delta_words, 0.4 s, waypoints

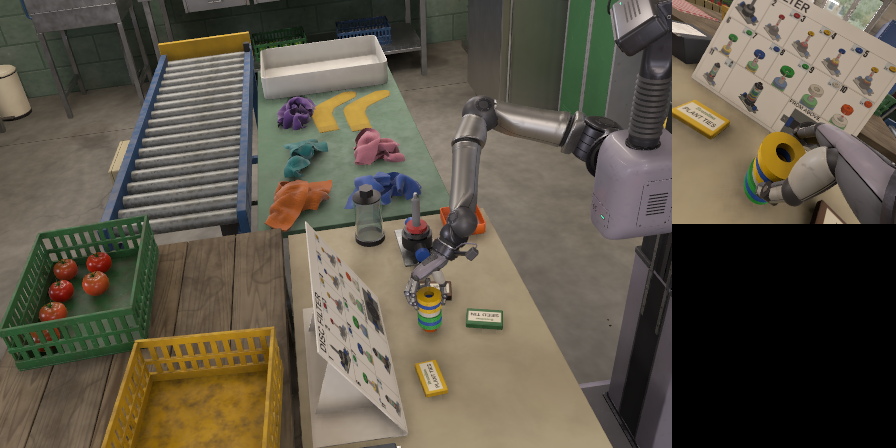R 112 1016 1139, 4 93 -37, -100 0 -10, 48, tips 13 9 105, 20 69 105, 5 69 105, -8 34 52. Base. Camera 1093, -6 56 83, 99 10 0

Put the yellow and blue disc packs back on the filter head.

R up 4 close 15t501523496i499488499m500487498r500500497 B501499500
